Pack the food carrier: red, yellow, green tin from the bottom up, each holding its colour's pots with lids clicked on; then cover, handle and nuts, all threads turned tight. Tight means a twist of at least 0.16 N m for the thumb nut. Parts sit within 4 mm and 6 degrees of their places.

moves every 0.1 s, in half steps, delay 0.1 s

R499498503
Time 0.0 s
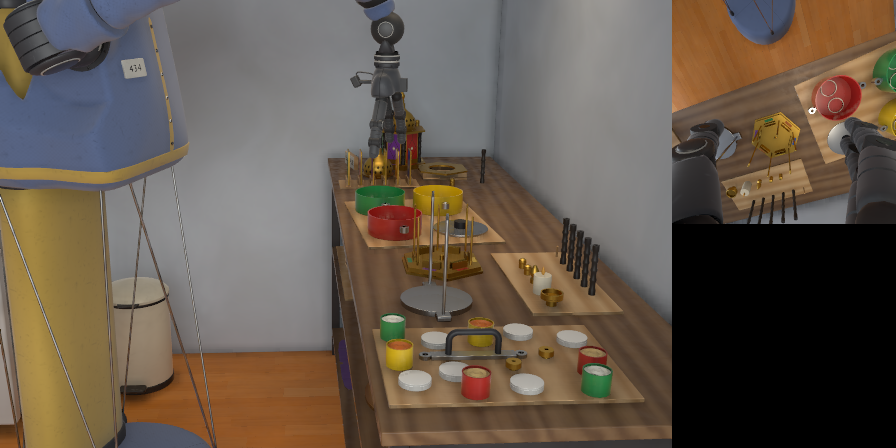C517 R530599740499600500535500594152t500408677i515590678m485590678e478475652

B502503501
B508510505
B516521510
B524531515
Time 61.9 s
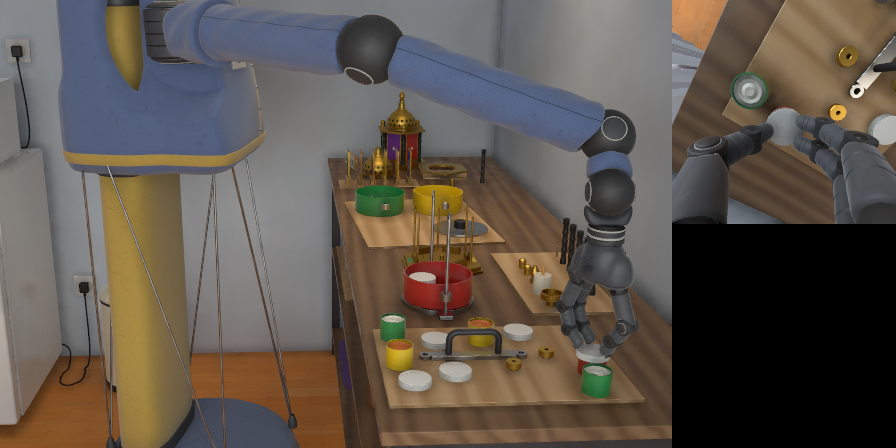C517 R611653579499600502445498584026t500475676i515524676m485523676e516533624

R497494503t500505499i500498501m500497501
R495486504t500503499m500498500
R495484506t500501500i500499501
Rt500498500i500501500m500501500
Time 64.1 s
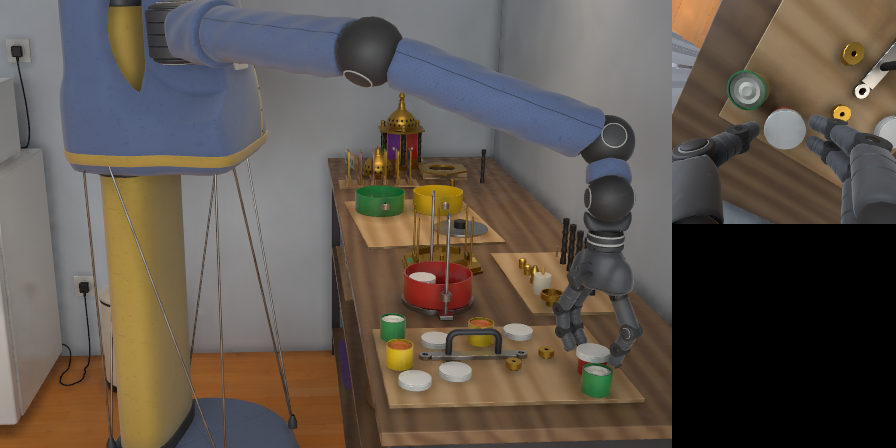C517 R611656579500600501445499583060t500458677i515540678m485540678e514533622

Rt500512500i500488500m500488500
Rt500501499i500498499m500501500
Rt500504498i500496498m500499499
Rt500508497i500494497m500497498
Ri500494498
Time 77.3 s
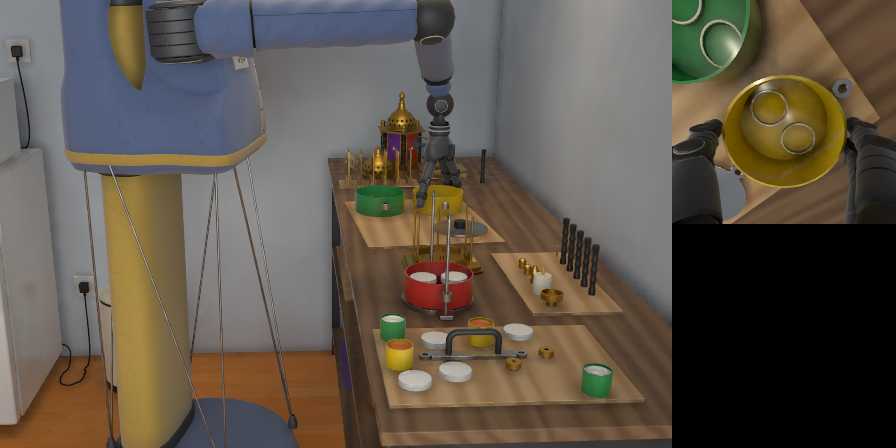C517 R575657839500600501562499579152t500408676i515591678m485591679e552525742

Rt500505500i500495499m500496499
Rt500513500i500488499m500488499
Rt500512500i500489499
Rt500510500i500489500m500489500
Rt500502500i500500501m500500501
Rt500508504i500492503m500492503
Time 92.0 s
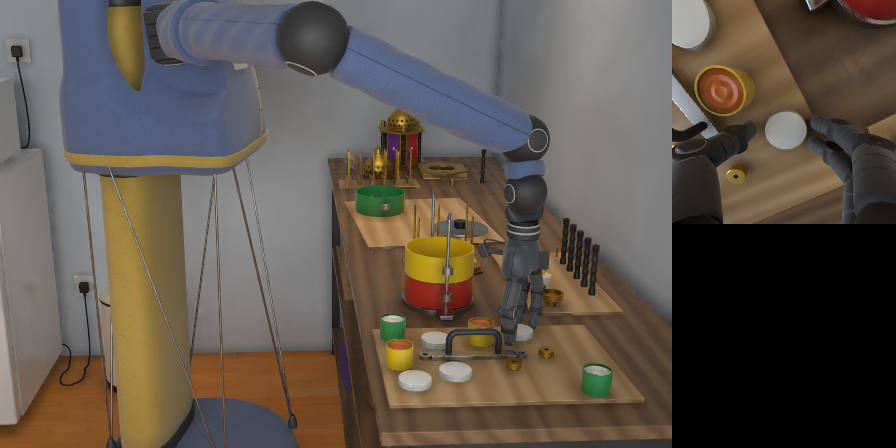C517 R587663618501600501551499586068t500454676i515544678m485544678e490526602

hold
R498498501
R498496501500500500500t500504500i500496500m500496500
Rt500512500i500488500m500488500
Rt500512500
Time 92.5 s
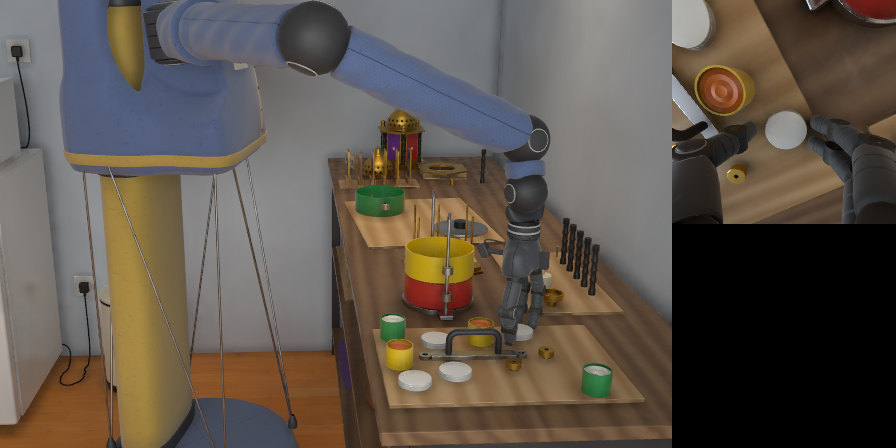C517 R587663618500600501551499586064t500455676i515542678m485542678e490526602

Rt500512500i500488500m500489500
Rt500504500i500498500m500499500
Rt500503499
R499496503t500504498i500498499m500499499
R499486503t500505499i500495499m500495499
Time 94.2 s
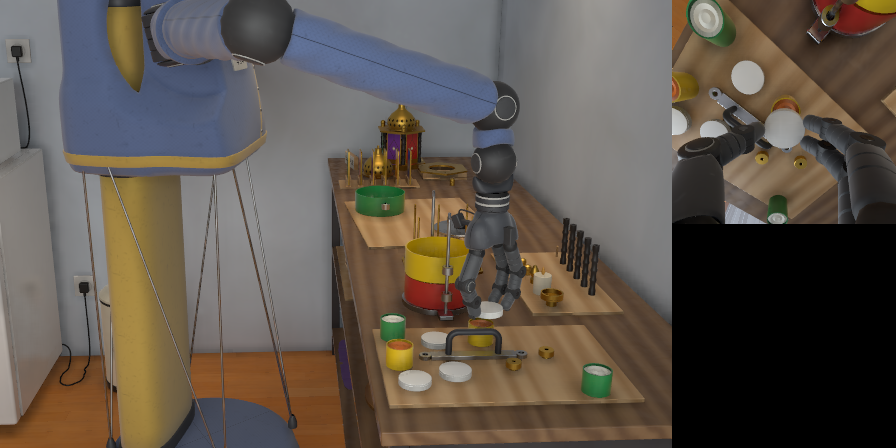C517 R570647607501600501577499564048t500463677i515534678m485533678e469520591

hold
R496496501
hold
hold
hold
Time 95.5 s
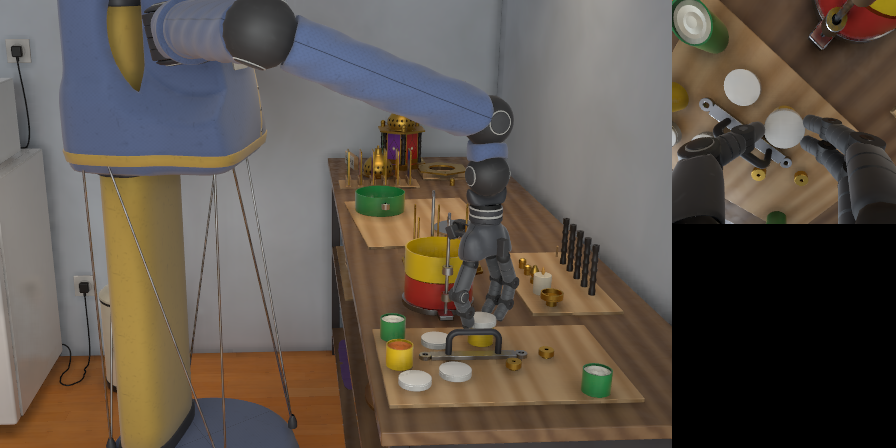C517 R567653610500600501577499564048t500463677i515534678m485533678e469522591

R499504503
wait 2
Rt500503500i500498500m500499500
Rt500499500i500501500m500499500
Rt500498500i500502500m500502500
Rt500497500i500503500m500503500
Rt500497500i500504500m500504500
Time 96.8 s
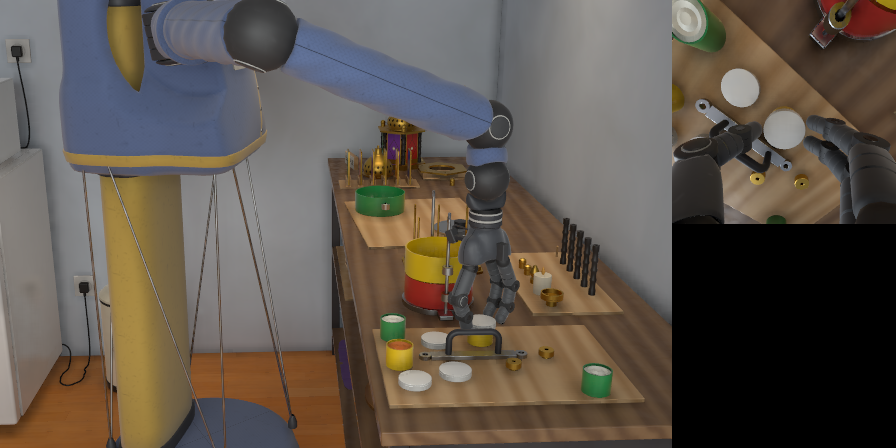C517 R567655611501600501577499564056t500459677i515539678m485538678e470523591

R496474501t500509500i500491500m500492500
Rt500513500i500488500m500488500
Rt500505500i500497500m500497500
Rt500504499i500497500m500497500
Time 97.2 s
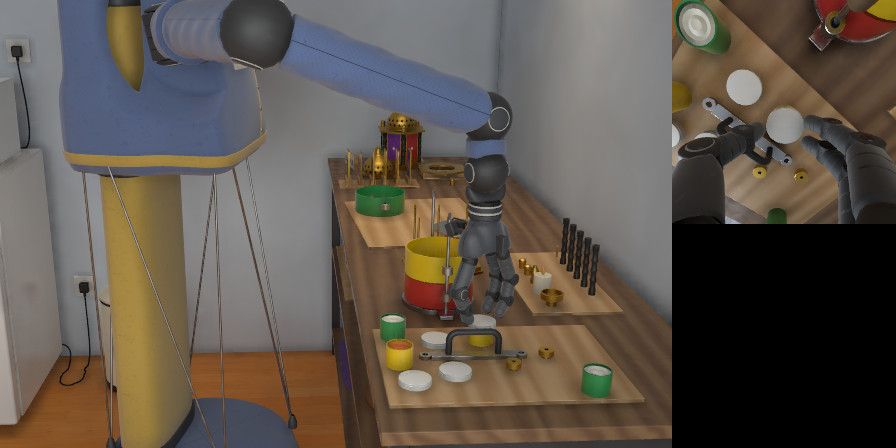C517 R567651610501600501577499564044t500466677i515532678m485532678e468522591

Rt500503500i500496500m500497500
Rt500504499i500497499m500498499
Rt500506499i500496499m500496499
Rt500505499i500496499m500496500
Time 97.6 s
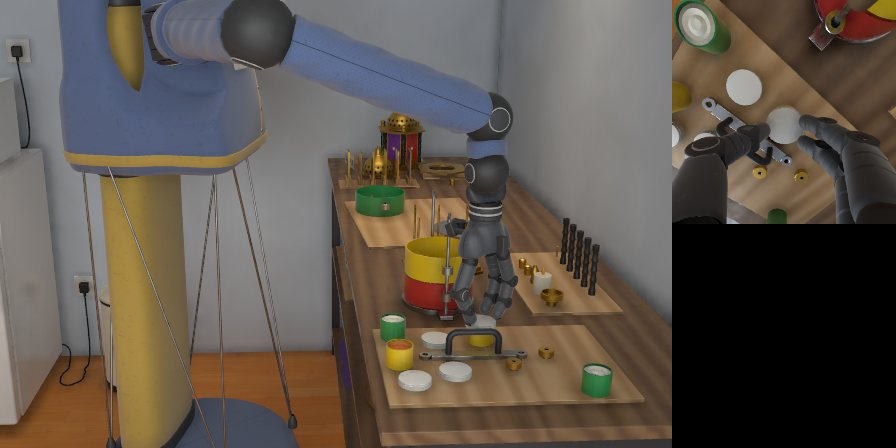C517 R567652610501600501577499564035t500471677i515528678m485529678e468522591

Rt500505499m500496500
Rt500498501i500500501m500499501
R499502503
R499510503
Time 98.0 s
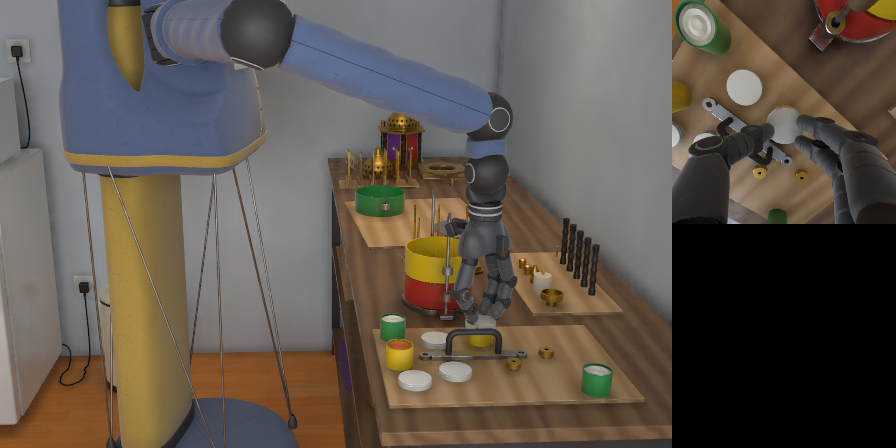C517 R567652610501600501577499564028t500475676i515526678m485525678e468522591

R498518501
R496528501
R496534501m500502501
R496536499t500499500m500503501
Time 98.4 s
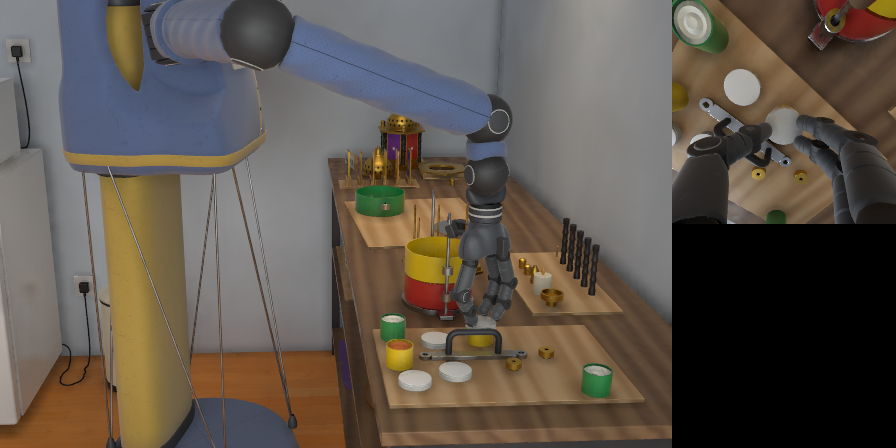C517 R568653611501600501577498564029t500472676i515524677m485524677e469523591

R495538497i500503502m500504502
hold
R493528498t500503500i500501501m500501501e507506502
R493512498t500506499i500498501m500498501e503496501
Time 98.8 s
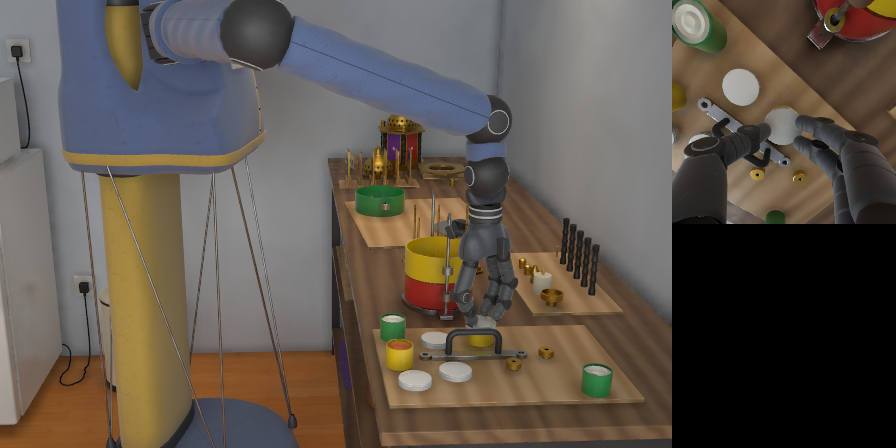C517 R568653611502600501577498564030t500472676i515524676m485523676e469523591

R494498500t500507498i500497500m500497500
R494488500
R494484502t500505499
R497484505t500502500i500499500
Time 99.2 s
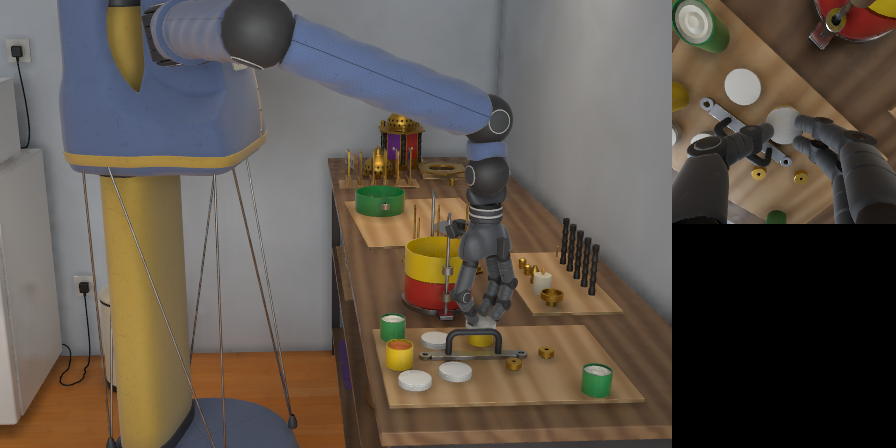C517 R567652610501600501577499564023t500477675i515522676m485522676e468522591

Rt500499501i500501501m500501501
Rt500490502i500509502m500510502
Rt500481502i500518502m500518502
Rt500480502i500519501m500519501
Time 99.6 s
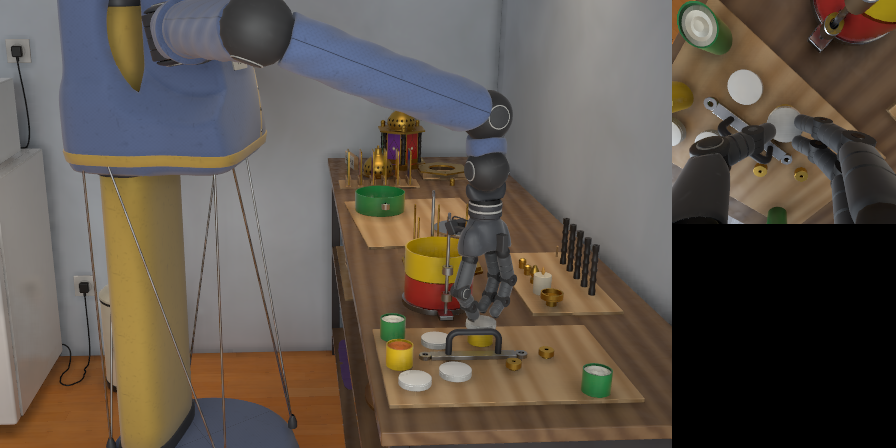C517 R567651610501600501577499564025t500476675i515524677m485523677e468521591

hold
hold
hold
hold
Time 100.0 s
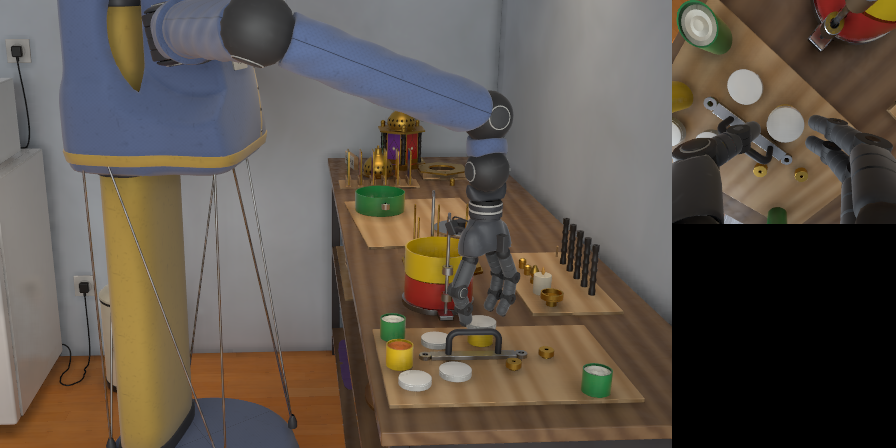C517 R567651610501600501577499564063t500457677i515542678m485542678e468521591

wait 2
R499510503
R499522504
R499522504
R499512503
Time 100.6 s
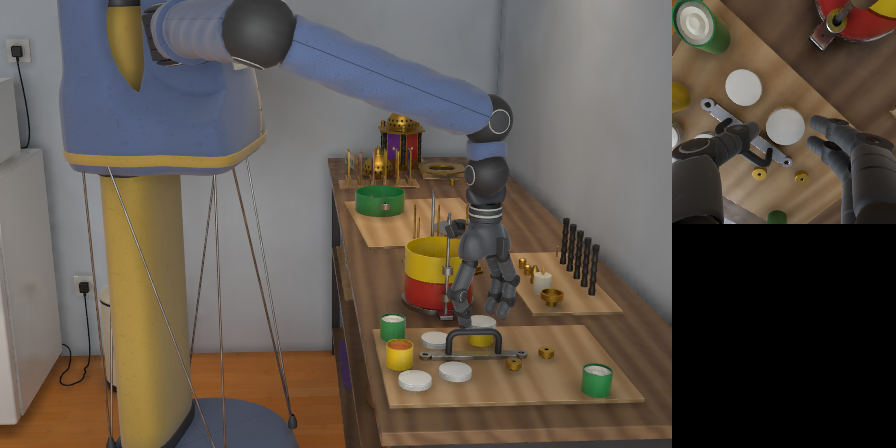C517 R567654610500600501577499564063t500457677i515542678m485542678e470523591

R499504503
hold
R499496503
Rt500505500i500496500m500496500
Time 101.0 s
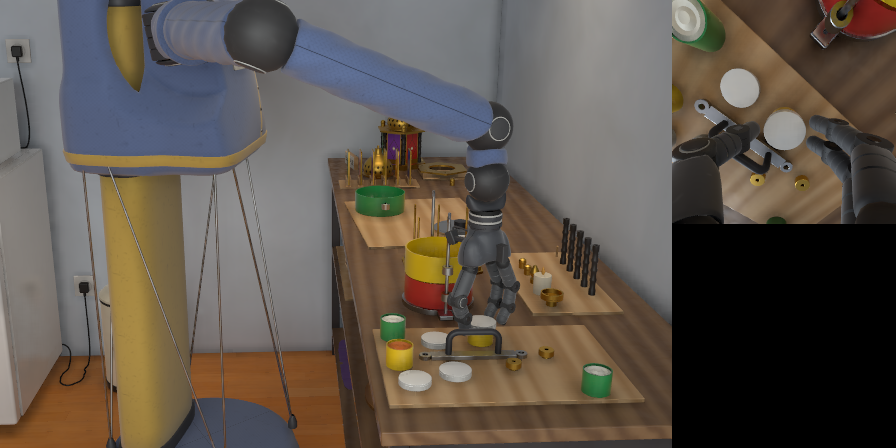C517 R567656611500600501577499564063t500457677i515542678m485542678e470523591

Rt500513500i500488500m500488500
Ri500488500m500488500
Rt500512500i500488500m500487500
Rt500503498i500499499m500499499
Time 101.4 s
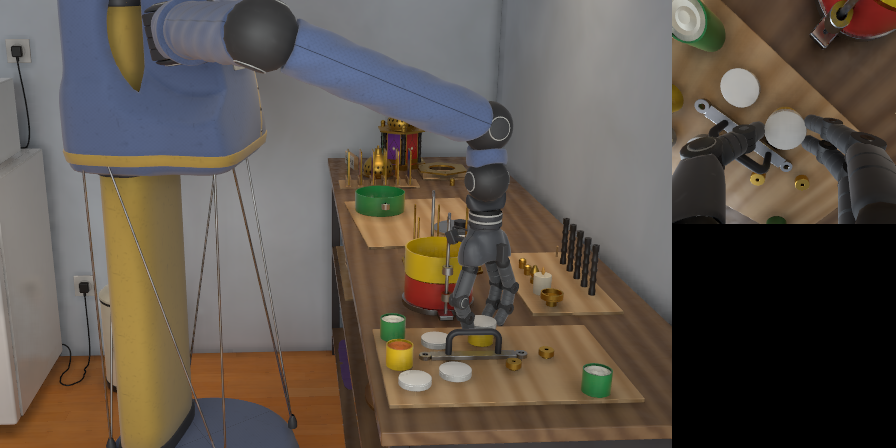C517 R567655610501600501577499564048t500464678i515535679m485535679e470523591

Rt500506497i500497498m500497498
Rt500509497i500495498m500495498
hold
R499494503i500493499m500494499
R499480503
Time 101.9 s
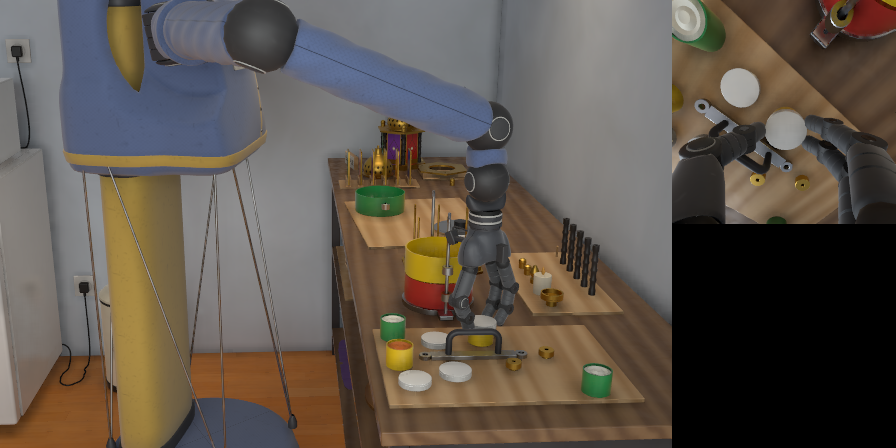C517 R567656610501600501577499564048t500465677i515536678m485535678e470523591

R499464503
R495436504
R486414509500498500500e479470494
R466406517500492500500e463464489
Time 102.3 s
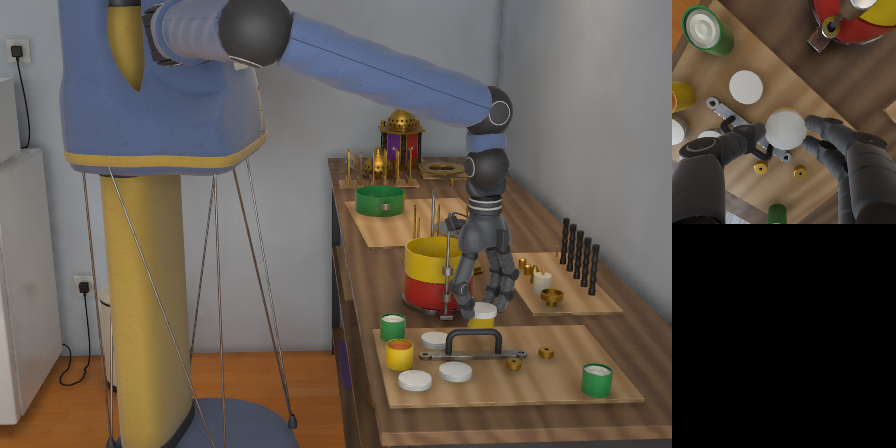C517 R567647611501600501577499564048t500465677i515536678m485535678e467521591

R443412526500484500500e449470484
R423428535501478502500e437484480
R410442541501474502500e431492480
R408452548499472503500e433498481
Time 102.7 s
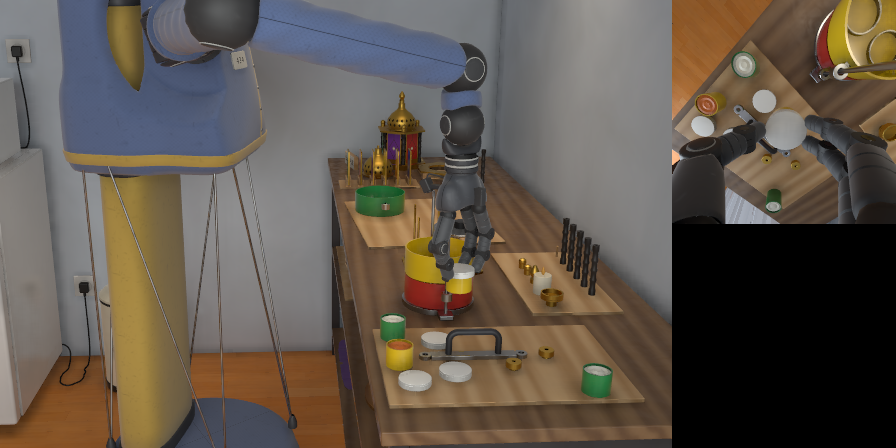C517 R554630616501600501568499573048t500465677i515536678m485535678e455514587

R413454557499470503500e441498485
R429458575501466502500e464494492
R451464593501464502500e494490500
R480474605501466504500e535484510
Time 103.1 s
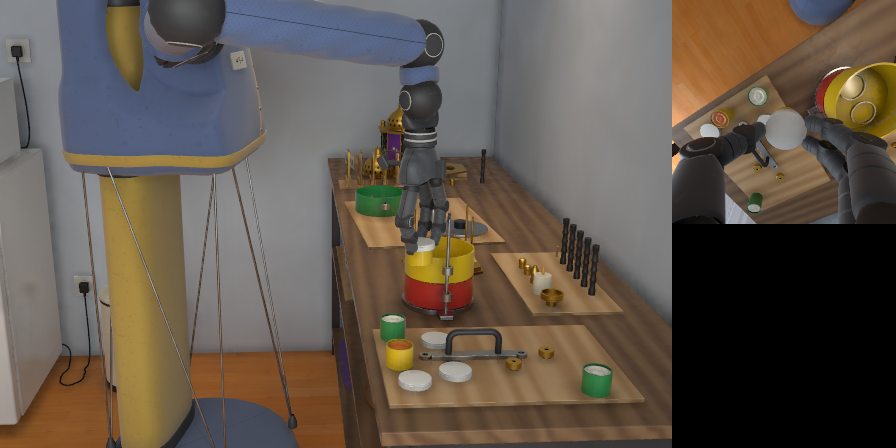C517 R538621629502600500550499587048t500465677i515536678m485535678e443513584

R508484613501468504500e565476520
R527492613501470502500e584476528
R533498607501472502500e588468533
R531504593503476501500e581458538
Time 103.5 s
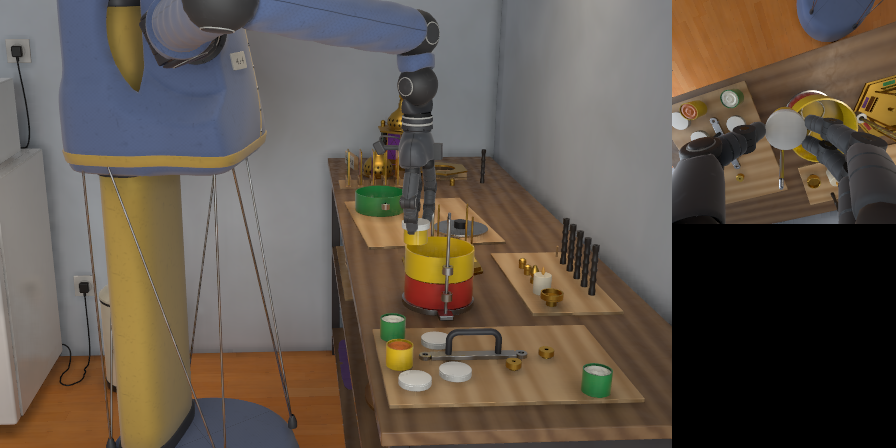C517 R542619654500600500527500596048t500465677i515536678m485535678e460506590

R525512572502482499500e562470531
R513518542502490499500
R503520518
R499512504
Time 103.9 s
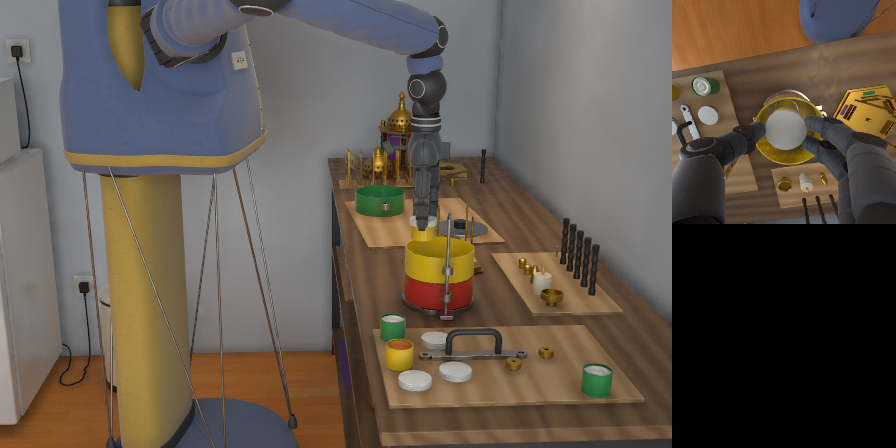C517 R545622664500600500518500598048t500465677i515536678m485535678e469502595

hold
hold
hold
hold
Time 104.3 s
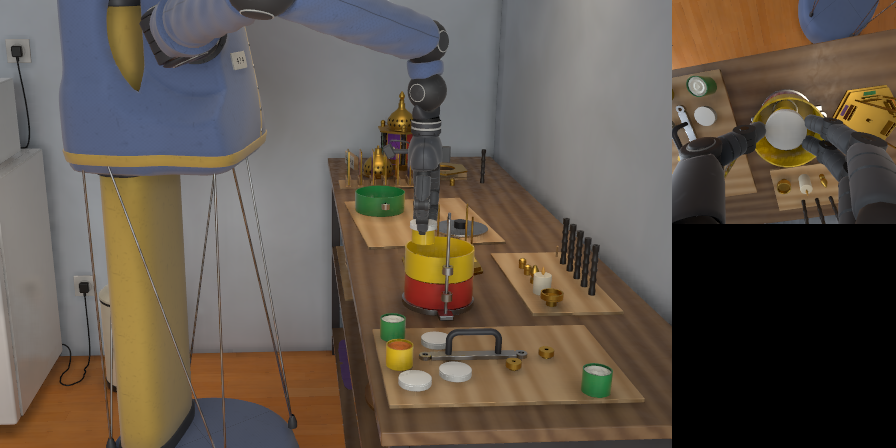C517 R545623664500600501518499598048t500465677i515536678m485535678e470503595

hold
hold
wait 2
R503516503500498508500
R508536504498498515500
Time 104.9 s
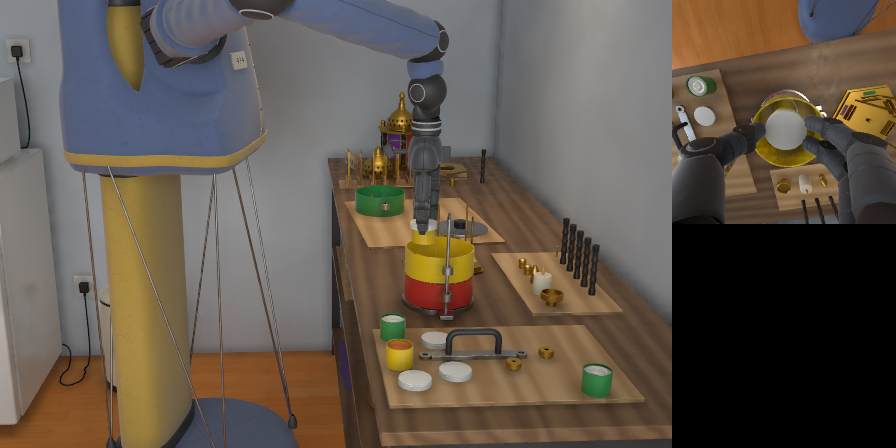C517 R545624664500600501518499598048t500465677i515536678m485535678e470503594

R508550504498500515500
R505552503499500509500e536520514
R498542501
R498526501500500500500
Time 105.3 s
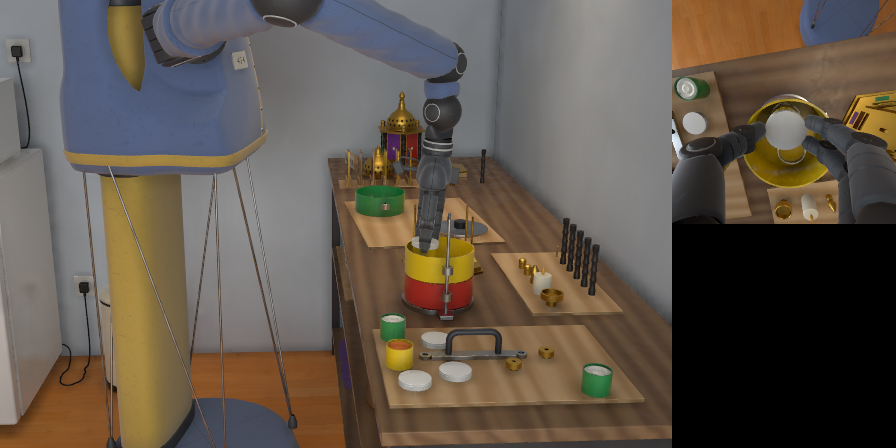C517 R547635664490600500517501598048t500465677i515536678m485535678e479506598

R497516503
R499512503
hold
R499500503
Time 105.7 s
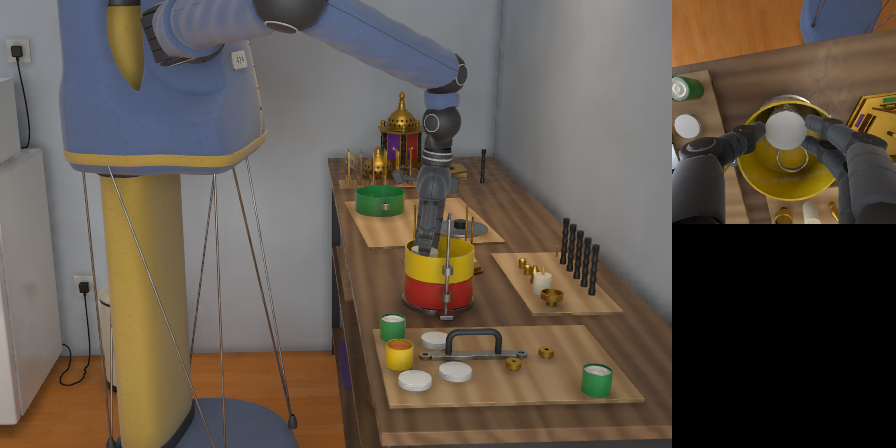C517 R547639664490600501517501598048t500465677i515536678m485535678e481508599

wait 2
Rt500506499i500495499m500495499
Rt500502500i500498500m500498500
Rt500499500i500501500m500501500
Rt500498500i500502500m500502500
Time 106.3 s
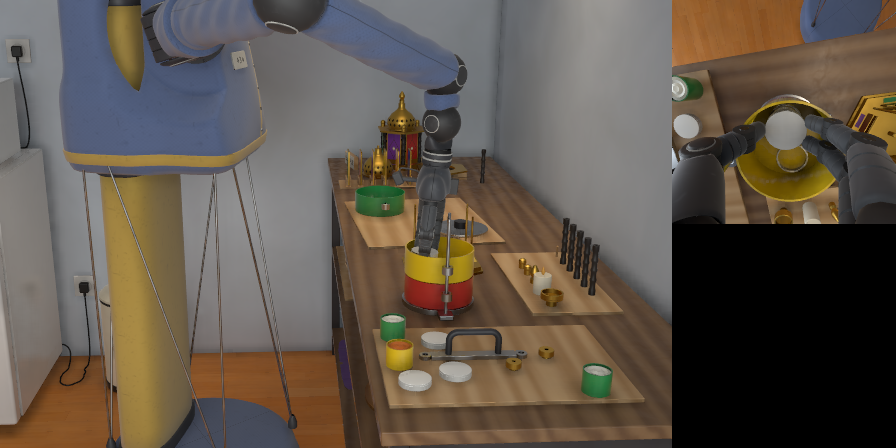C517 R547639664491600501517501598049t500464677i515536678m485536678e481509599

R499498503t500497500i500503500m500504500
Rt500496500i500504500m500504500
Rm500502500
Rt500496500i500502500
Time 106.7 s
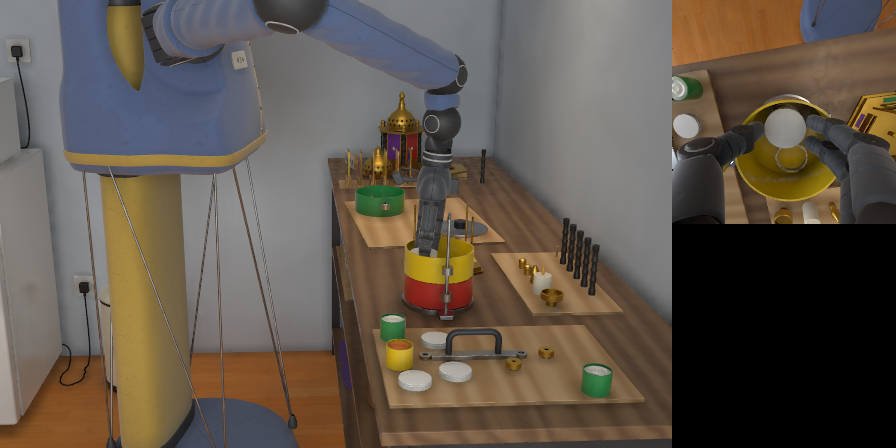C517 R547639664491600501517501598054t500463677i515539678m485539678e481509599

Rt500496500
Rt500495500i500502500
R498494501
R498484501t500495500i500503500
R496470499501500496500t500495500i500501500
R489448491501496489500
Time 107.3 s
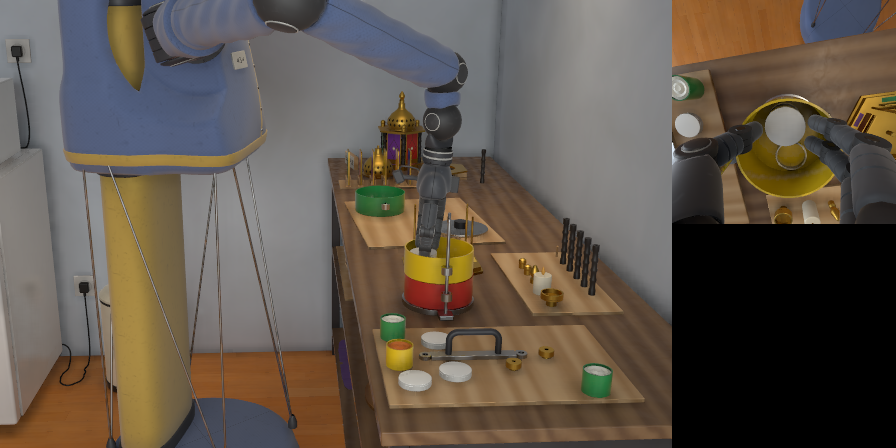C517 R547637664491600501517501598058t500460676i515541678m485540678e480508599

R480432475499488484500t500490500i500503500m500504500e422480466
R466444450500476487500t500490500i500504500m500505500e406488460
R458472432500466494500t500497500e403508459
R458494419499462498500t500501500e411520465
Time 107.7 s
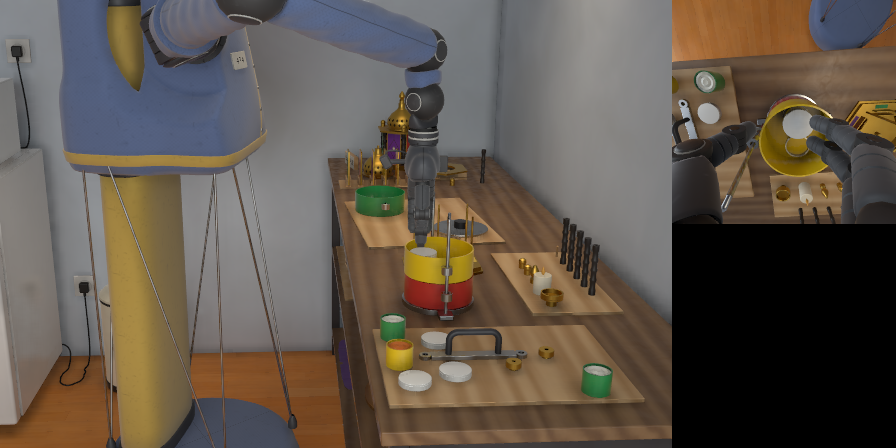C517 R542627656500600501505499600070t500451676i515544678m485543678e466505592

R464502417500460500500e417520469
R470506417498460501500t500502500
R476508415498462501500
R482512416498462501500
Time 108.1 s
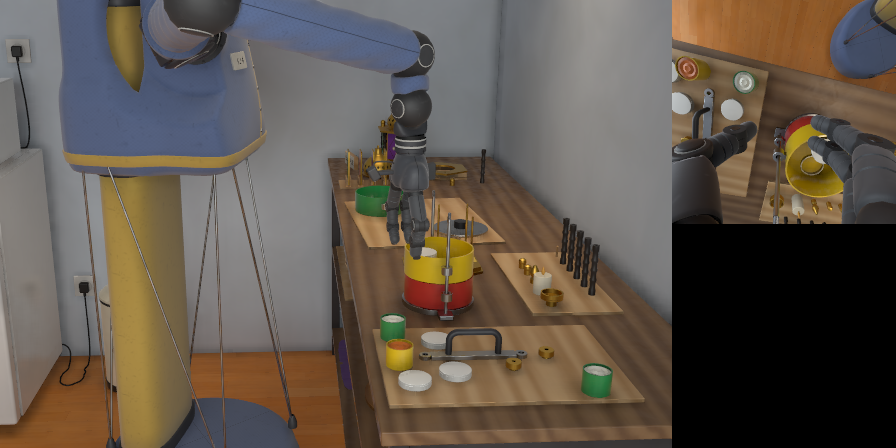C517 R535628638500600501476499597069t500453676i515545678m485544678e448509586

R486516414498460501500e452520486
R490518413498460501500e463516490
R493518412497462499500e469516493
R495520411497462499500
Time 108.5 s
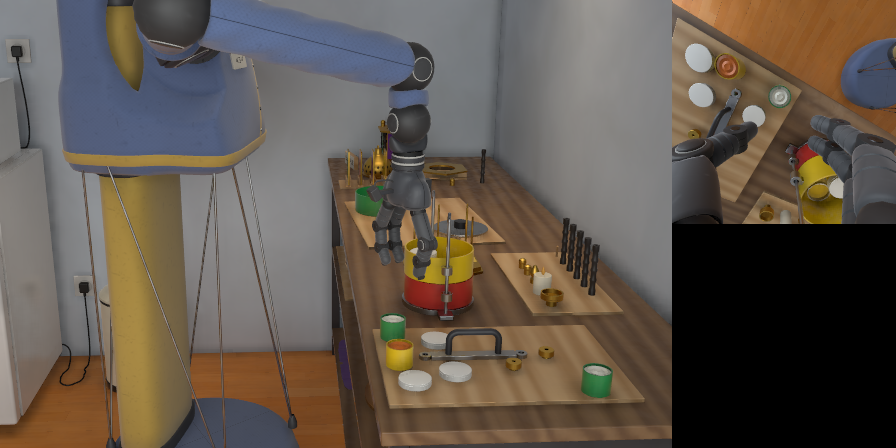C517 R532632617499600502446498584068t500454676i515545678m485544678e435514582

R497520411497460499500
R499520410497460499500
R502522411497460499500
R502522413497462499500e495524497
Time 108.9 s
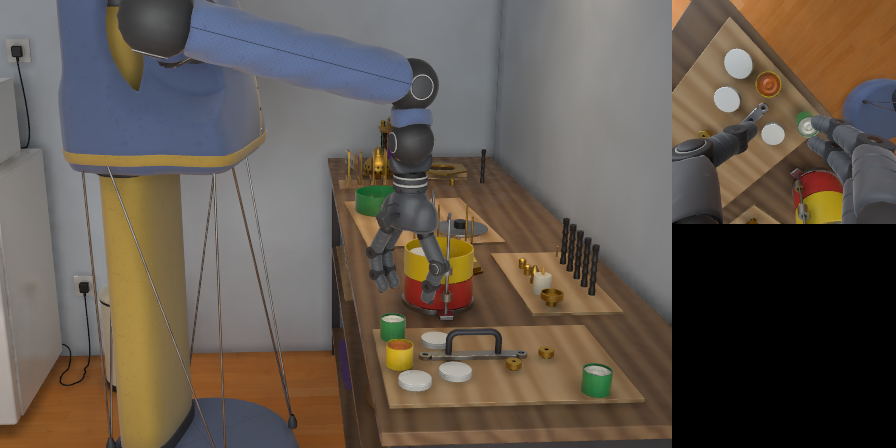C517 R532637600499600502427498568068t500454676i515545678m485544678e431517581

R502522411497462499500
R500522412497462499500
R502520413497462499500
R501520424498466501500
